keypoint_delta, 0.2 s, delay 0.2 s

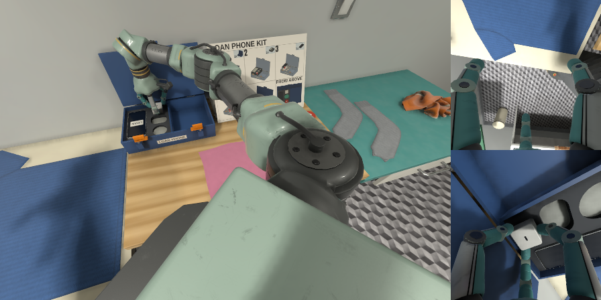R -284 474 594, 0 100 9, -67 7 -74, 45, tips 0 -32 146, 25 14 146, -26 14 147. L -612 225 -102, 0 100 0, 56 0 83, 142, tips 0 82 147, 71 -41 147, -71 -41 147. Base. Head -56 52. Camera 548, 0 79 61, 100 0 0

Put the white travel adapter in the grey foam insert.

R500507500489500489509498511t500507498i495496498m506495497 L500500500500500500500500500 B500500500 E500500
